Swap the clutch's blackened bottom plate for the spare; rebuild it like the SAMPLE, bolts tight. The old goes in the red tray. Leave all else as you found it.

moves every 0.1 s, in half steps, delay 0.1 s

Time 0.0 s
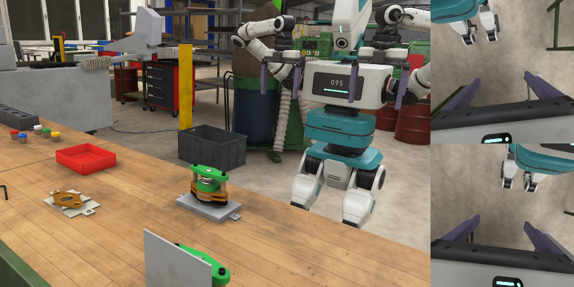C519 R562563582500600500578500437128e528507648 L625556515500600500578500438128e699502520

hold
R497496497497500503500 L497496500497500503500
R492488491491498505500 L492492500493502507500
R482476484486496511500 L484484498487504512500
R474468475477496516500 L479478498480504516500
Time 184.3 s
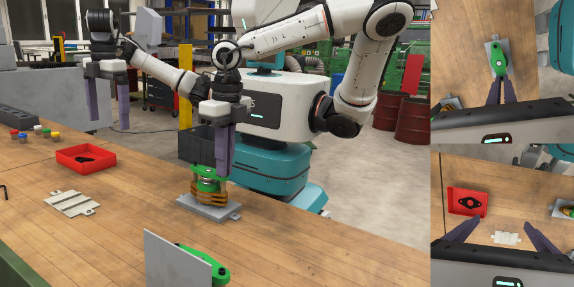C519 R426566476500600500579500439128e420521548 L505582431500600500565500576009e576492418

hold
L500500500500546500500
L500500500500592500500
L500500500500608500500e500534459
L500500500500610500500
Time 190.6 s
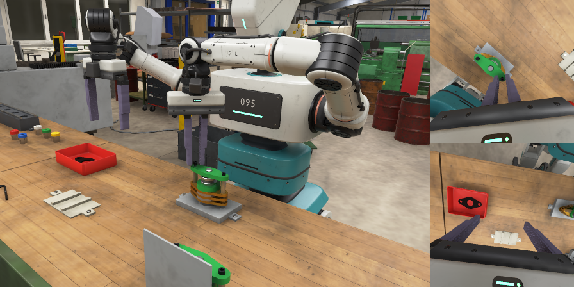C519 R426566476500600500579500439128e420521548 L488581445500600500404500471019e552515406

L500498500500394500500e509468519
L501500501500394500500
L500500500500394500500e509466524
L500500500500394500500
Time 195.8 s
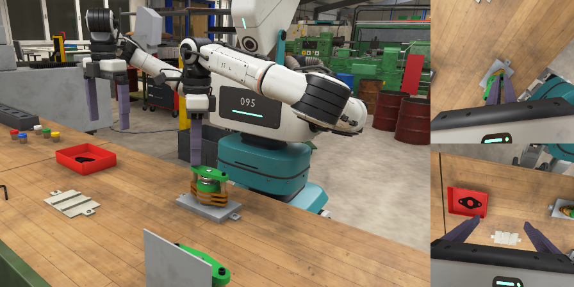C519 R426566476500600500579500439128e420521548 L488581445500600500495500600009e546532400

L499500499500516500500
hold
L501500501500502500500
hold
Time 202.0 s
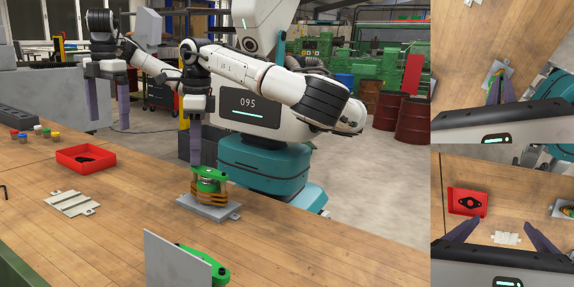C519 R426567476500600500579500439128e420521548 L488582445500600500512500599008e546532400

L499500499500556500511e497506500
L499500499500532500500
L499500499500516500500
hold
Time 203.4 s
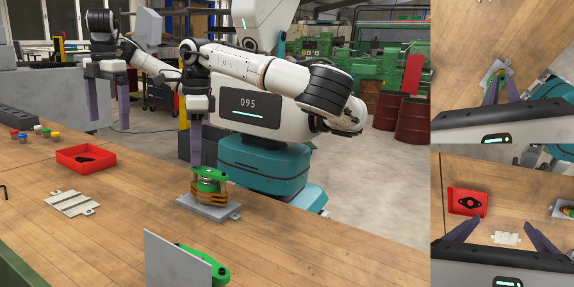C519 R426567476500600500579500439128e420521548 L488582445500600500478500597019e548527401

L500498500500394500500e510472507
L500500500500392500500
L500500500500392500500e511472509
L500500500500394500500
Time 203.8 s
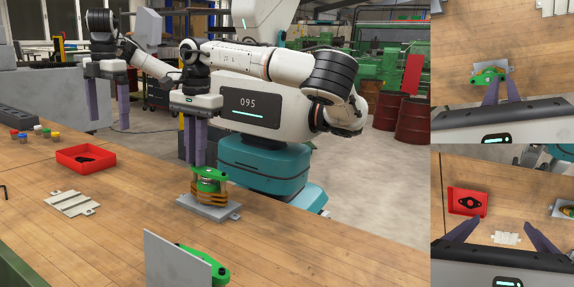C519 R426566476500600500579500439128e420521548 L488582445500600500414500551019e550521403

L500500500500394500500
L500500500500394500500
L500500500500392500500
L500500500500392500500
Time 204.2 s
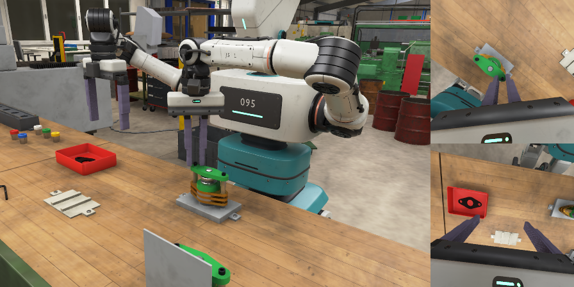C519 R426567476500600500579500439128e420521548 L488582445500600500403500474019e551516405

L500500500499394501500e511468517
L500500500499394501500
L500498500500392500500e509466521
L500500500500392500500
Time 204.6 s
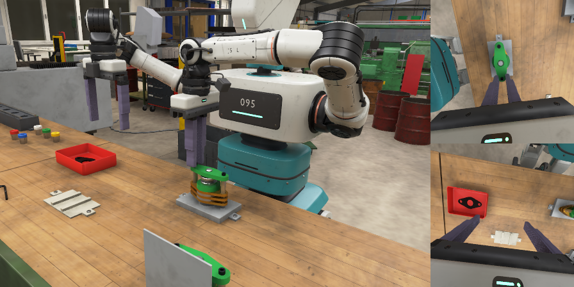C519 R426567476500600500579500439128e420521548 L488582445500600499452499412019e553510408

L500500500500394500500e509466524
L500500500501394501500
L500498500501394501500e509466527
L501500501500394500500
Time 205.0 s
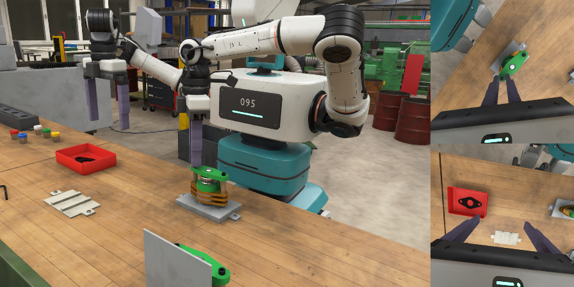C519 R426566476500600500579500439128e420521548 L488582445500600500530500405019e555503413

L500500500500392500500e506466536
L500500500500396500500
L500500500500418500500
L500500500500444500481
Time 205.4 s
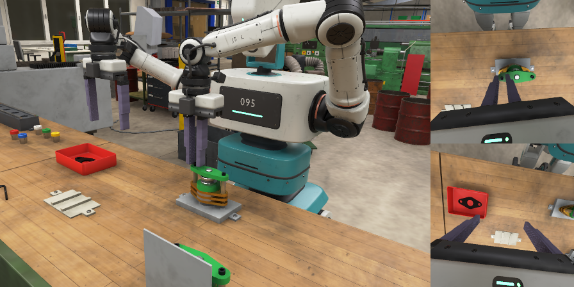C519 R426567476500600500579500439128e420521548 L488582445500600500589500455019e557496421

L500500500500468500500
L500500500500486500500
L500500500500496500500
hold
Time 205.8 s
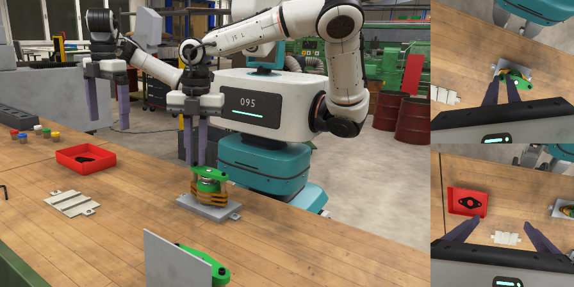C519 R426567476500600500579500439128e420521548 L488582445500600500598500482011e557494423

L500500500500500500500
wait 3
L500500500500544500500
L500500500500590500500
L500500500500606500500e495534460
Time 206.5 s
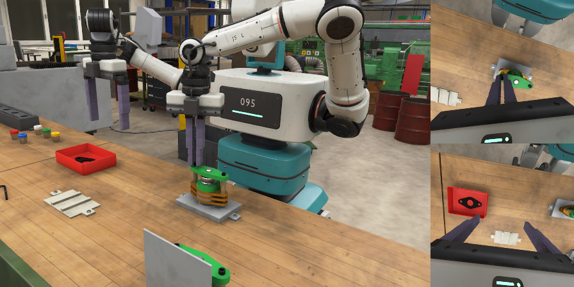C519 R426566476500600500579500439128e420521548 L488582445500600499596500470008e557495422

L500500500501606499500
L501500499501608499500e494534467
L501500499500608500500
L501500499500606500500e494532476
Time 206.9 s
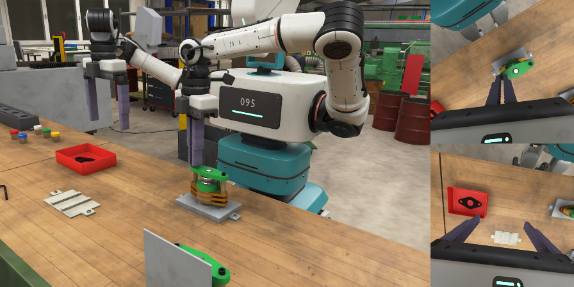C519 R426567476500600500579500439128e420521548 L488582445500600500545500410008e555503413

L501500499500606500500
L501500499500606500500e491532479
L501500499499608499500
L501500499499608499500e491528484
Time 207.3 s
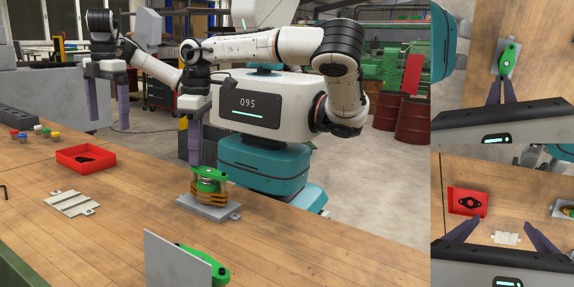C519 R426566476500600500579500439128e420521548 L488582445500600500467500406008e554510408

L501500499500606500500
L501500499500606500500e492528486
L501500499499608499500
L500500497499608499500e490526490
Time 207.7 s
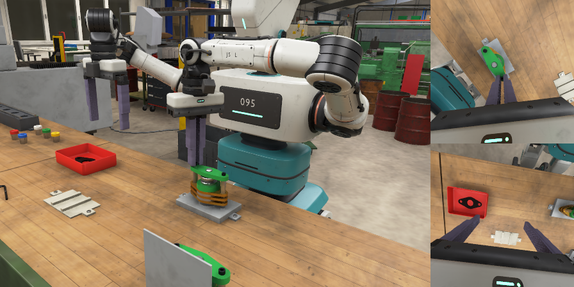C519 R426566476500600500579500439128e420521548 L488582445500600500409500459008e552517404

L500500497500606500500
L500500497500606500500
L500500497500608500500e492524494
L500500497500608500500
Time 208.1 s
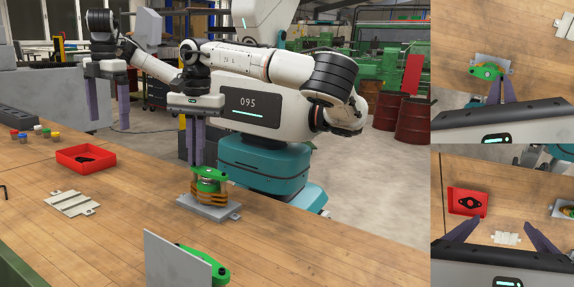C519 R426567476500600500579500439128e420521548 L488582445500600500407500538008e549524402

L500500497500606500500
L500500497500606500500e492520497
L500500497499608501500
L499500499499608501500
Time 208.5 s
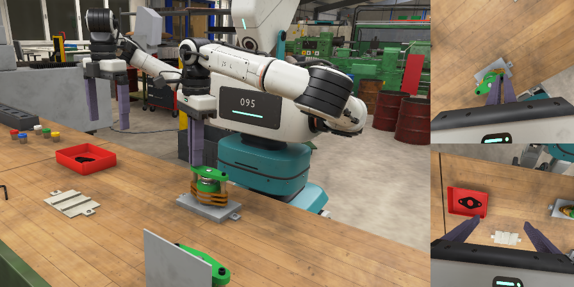C519 R426567476500600500579500439128e420521548 L488582445500600500463500593008e547529401

L499500499500602500500e490518498
L499500499500582500500
L499500499500556500511
L499500499500532500500
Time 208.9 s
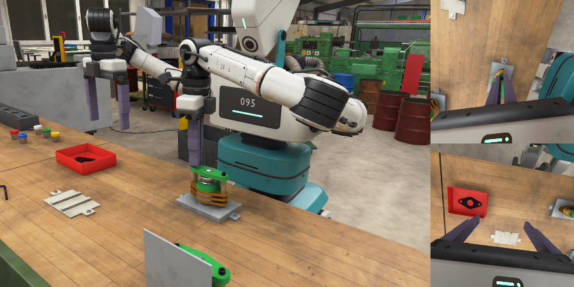C519 R426566476500600500579500439128e420521548 L488582445500600500535500594008e546533400

L499500499500516500500
L500500500500506500500
hold
hold
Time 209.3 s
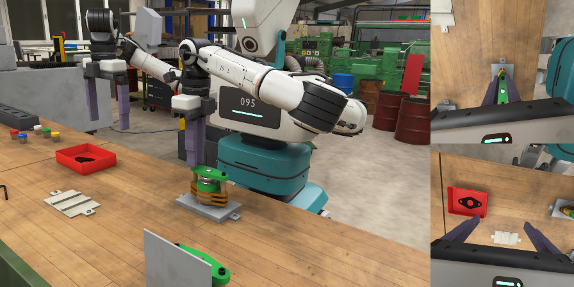C519 R426567476500600500579500439128e420521548 L488582444500600500549500587019e545534400

hold
hold
L501500501500456500500
L501500501500410500500e508478503
L500500500500394500500
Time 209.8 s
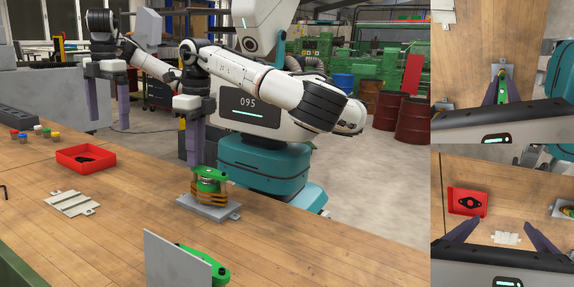C519 R426567476500600500579500439128e420521548 L488582445500600500538500593019e545534400

L499500499500394500500
L500500500500392500500e507476504
L500500500500392500500
L500500500500392500500e508474506
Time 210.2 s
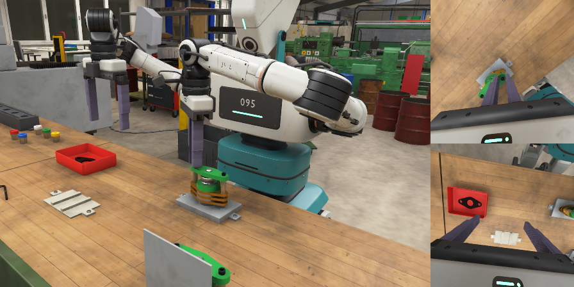C519 R426566476500600500579500439128e420521548 L488582445500600500460500592019e547529401

L500500500500392500500
L500498500500394500500e511470509
L500500500499394501500
L500500500499392501500
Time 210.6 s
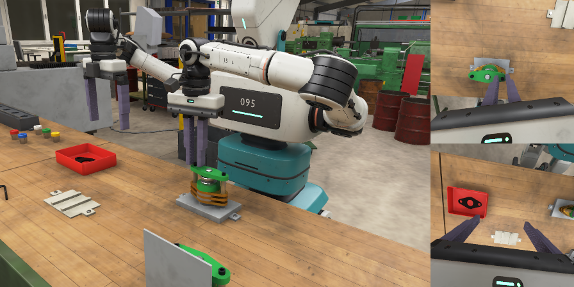C519 R426567476500600500579500439128e420521548 L488582445500600500406500534019e550523402

L500500500500392500500e508470512
L500500500501392499500
L500500500500394500500e508470514
L500500500500394500500
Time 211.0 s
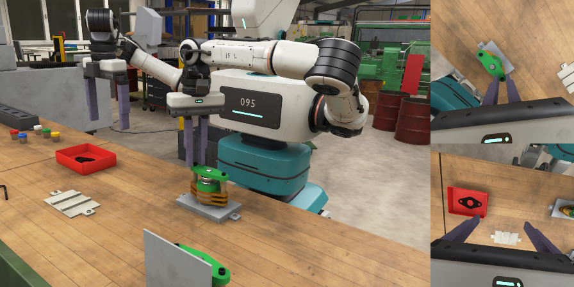C519 R426566476500600500579500439128e420521548 L488582445500600500411500455019e551517405

L501498501500392500500e511468517
L500500500500392500500
L500500500500394500500e509466521
L500500500500394500500
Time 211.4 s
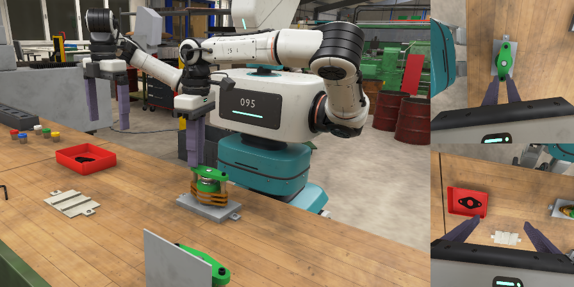C519 R426567476500600500579500439128e420521548 L488582445500600500471500404019e553510408

L500500500500392500500
L500500500500392500500e509466527
L500498500500394500500
L500498500500394500500e509464533
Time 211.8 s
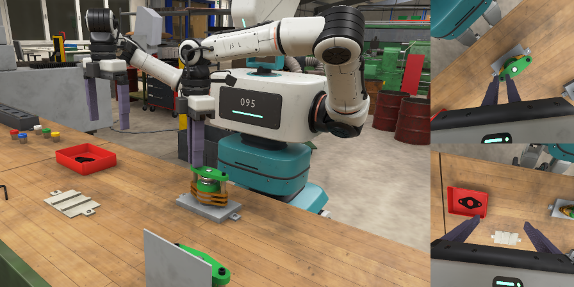C519 R426567476500600500579500439128e420521548 L488582445500600500549500413019e555503414

L500500500500396500500
L500500500499418501500
L500500500499444501481
L500500500500468500500
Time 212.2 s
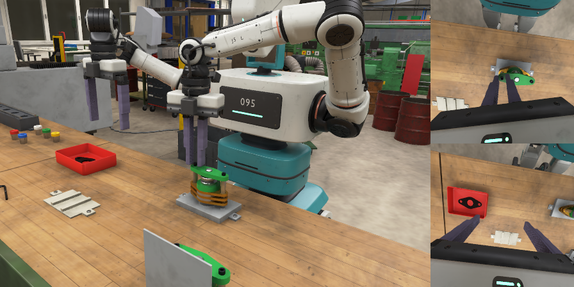C519 R426567476500600500579500439128e420521548 L488582445500600500595500467019e556496420

L500500500500484500500
hold
hold
hold
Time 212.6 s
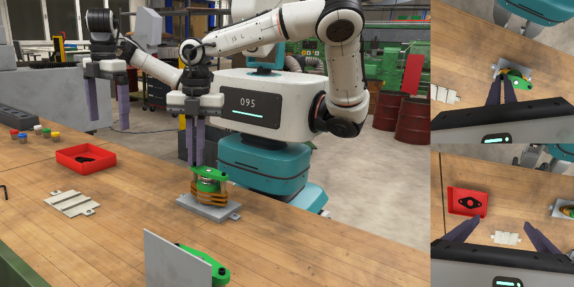C519 R426567476500600500579500439128e420521548 L488582445500600499599500483009e557495421

hold
L500500500500546500500e499510487
L500500500501590499500
L500500500501606499500e494532464
L500500500500606500500
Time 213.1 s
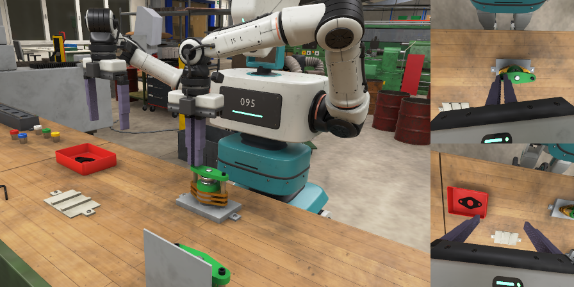C519 R426567476500600500579500439128e420521548 L488582445500600500582500443009e556498418

L501500499500606500500e495532469
L501500499501606499500
L501500499501608499500e492534474
L501500499500608500500
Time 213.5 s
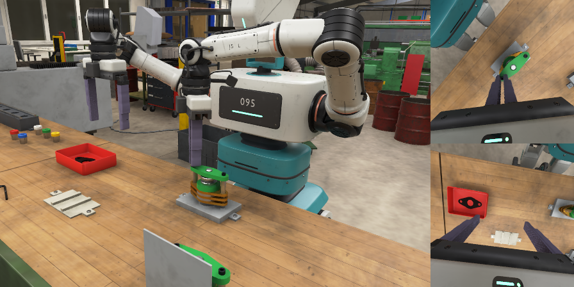C519 R426567476500600500579500439128e420521548 L488582445500600500516500401009e555505411

L501500499500606500500e492530480
L501500499499606499500
L501500499499608499500
L501500499500608500500e492530486
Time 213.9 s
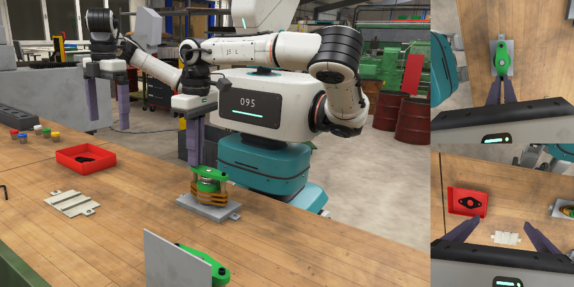C519 R426566476500600500579500439128e420521548 L488582445500600500440500420009e553512407

L501500499500606500500
L500500497500606500500e492526488
L500500497500608500500
L500500497500608500500
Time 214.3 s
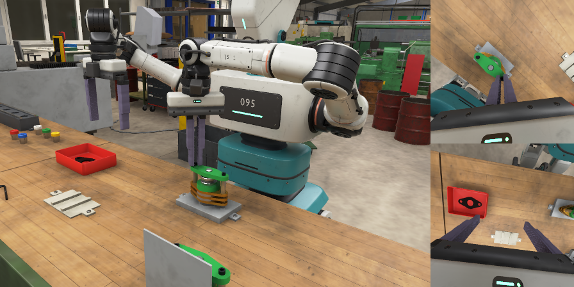C519 R426566476500600500579500439128e420521548 L488582445500600500401500488009e551519404

L500500497499606501500e492522494
L500500497499606501500
L500500497499608501500
L500500497500608500500e490522496
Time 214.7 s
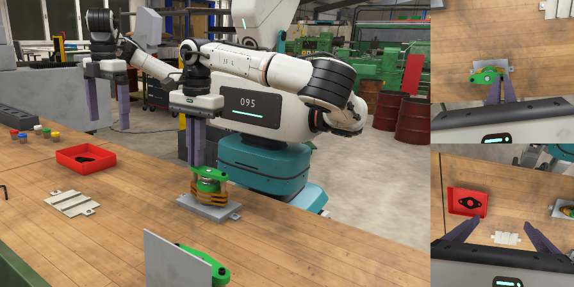C519 R426567477500600500579500439128e420521548 L488582445500600500423500564009e549525402

L500500497499606499500
L499500499500606500500
L499500499500608500500e493518498
L499500499500604500500
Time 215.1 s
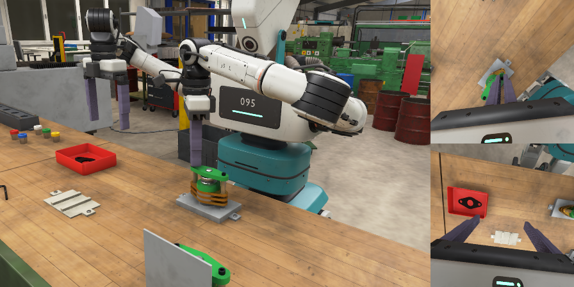C519 R426567476500600500579500439128e420521548 L488582445500600500493500600009e547531401

L499500499500582500500
L499500499500556500510
L499500499499532501500
L499500499499516501500
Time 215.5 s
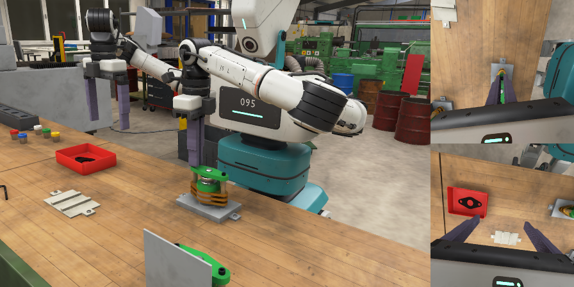C519 R426566476500600500579500439128e420521548 L488582445500600500546500589009e545534400

hold
hold
hold
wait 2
L501500501500456500500
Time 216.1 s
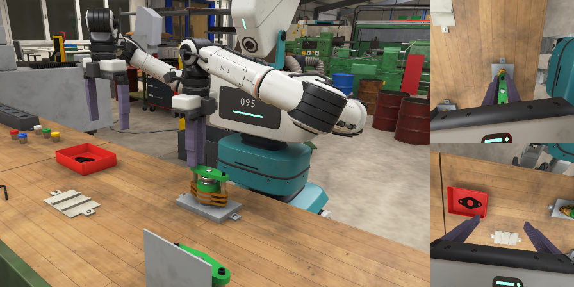C519 R426567476500600500579500439128e420521548 L488582445500600499549501587019e545534400

L501500501500410500500e506480503
L500500500500394500500
L499500499500392500500e511472503
L500500500501392501500
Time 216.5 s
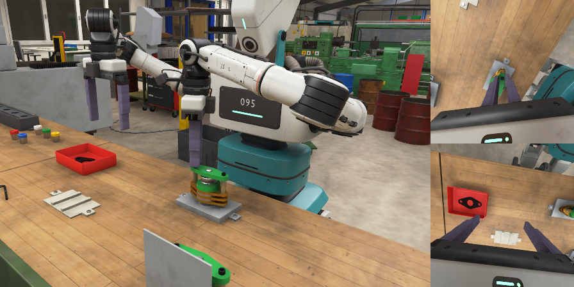C519 R426566476500600500579500439128e420521548 L488582445500600499499501600019e546531401

L500500500501392501500
L500500500500394500500e508476506
L500500500500394500500
L500500500500392500500
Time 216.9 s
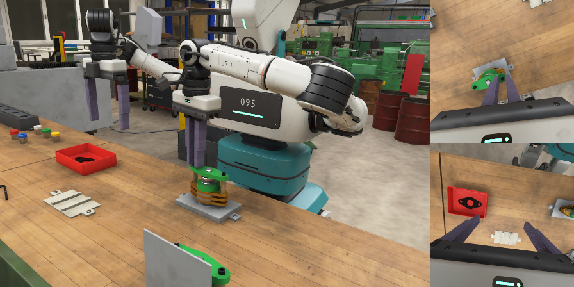C519 R426567476500600500579500439128e420521548 L488582445500600500427500568019e548526401

L500500500500392500500e508470509
L500500500500394500500
L500500500500394500500
L500500500500392500500e510470513
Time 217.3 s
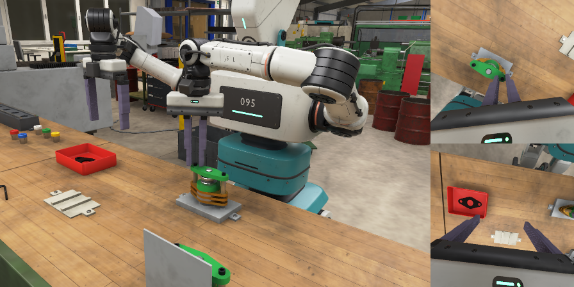C519 R426566476500600500579500439128e420521548 L488582445500600500400500494019e550520403

L500498500500392500500
L501498501500394500500e509468516
L500500500500394500500
L500500500500392500500e509468519
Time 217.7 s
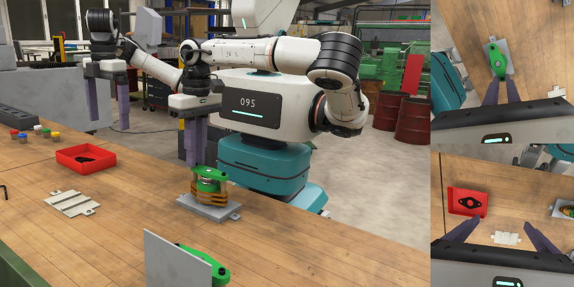C519 R426567476500600500579500439128e420521548 L488582445500600500435500424019e552514406

L500500500500392500500
L500500500500394500500e508468523
L500500500500394500500
L500500500500392500500e508466526
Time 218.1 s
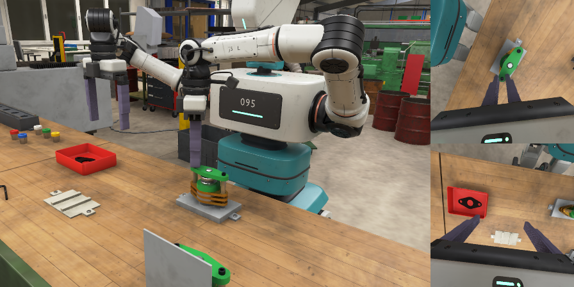C519 R426567476500600500579500439128e420521548 L488582445500600500510500401019e554507410

L500500500500392500500
L500500500500394500500e508466531
L500500500500398500500
L500498500499418501500
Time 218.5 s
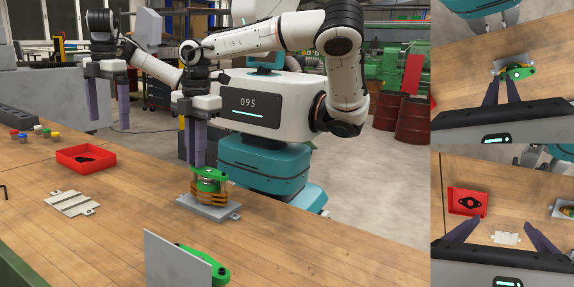C519 R426567476500600500579500439128e420521548 L488582445501600500579499439019e556500416

L500498500500444500481
L500500500501468501500
L500500500501484501500e503492509
hold
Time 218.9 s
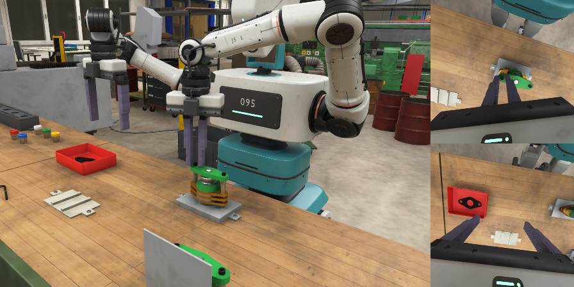C519 R426567476500600500579500439128e420521548 L488582445500600500598500480015e557496420

L500500500
hold
hold
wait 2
L500500500499546499500
